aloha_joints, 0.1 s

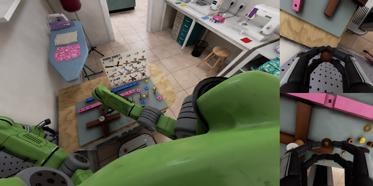R joints -36 -15 83 25 142 114 -106, 431 60 82, 0 0 -100, 26 -97 1, 21, tips 18 -18 131, 18 20 131, -18 4 130, -18 -8 130. L joints 38 -33 87 65 105 165 90, 357 414 193, 0 0 -100, -92 -39 0, 0, tips 19 5 146, 18 -8 145, -18 -13 147, -18 12 146. Torso joints 669. Base. Camera 94 -26 789, 47 -21 -86, -42 -91 0
[0.664, -0.583, 1.514, 1.132, 1.836, 2.872, 1.575, 0.00, 0.019, 0.005, 0.146, 0.018, -0.008, 0.145, -0.018, -0.013, 0.147, -0.018, 0.012, 0.146, -0.636, -0.254, 1.446, 0.436, 2.479, 1.991, -1.851, 0.17, 0.018, -0.018, 0.131, 0.018, 0.020, 0.131, -0.018, 0.004, 0.130, -0.018, -0.008, 0.130, 0.669, 0.000, 0.000, 0.000]

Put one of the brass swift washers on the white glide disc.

[0.664, -0.583, 1.514, 1.133, 1.837, 2.872, 1.575, 0.00, 0.018, 0.001, 0.144, 0.018, -0.003, 0.143, -0.018, -0.003, 0.143, -0.018, 0.003, 0.143, -0.744, -0.200, 1.441, 0.430, 2.449, 2.062, -1.731, 0.05, 0.018, -0.014, 0.129, 0.018, 0.012, 0.128, -0.018, -0.001, 0.127, -0.018, -0.003, 0.127, 0.669, 0.000, 0.000, 0.000]
